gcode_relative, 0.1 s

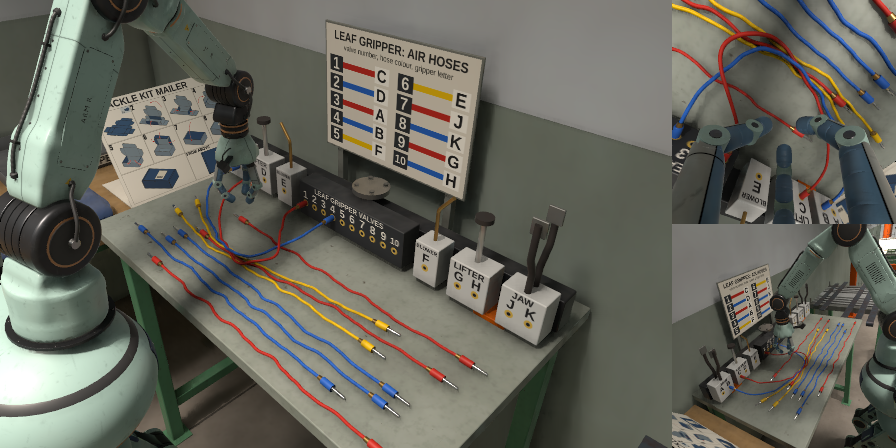R 411 114 127, 0 0 -100, -12 99 0, 30, tips 0 -23 146, 20 12 147, -20 12 147. Base. Camera -196 -812 752, 59 60 -54, 71 -70 0

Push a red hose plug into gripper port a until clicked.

G91 G1 X4.1 Y3.8 Z-7.5 A0.0 B0.4 C7.0 S29.8
M100 (base) 0.4 0.3 0.0
